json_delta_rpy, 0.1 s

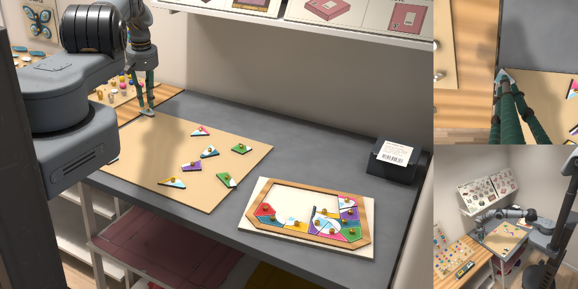R 662 306 53, 7 2 -100, 76 -65 4, 24. Base. Camera -350 -589 666, 74 45 -50, 52 -85 1

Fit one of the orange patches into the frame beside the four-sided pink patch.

{}
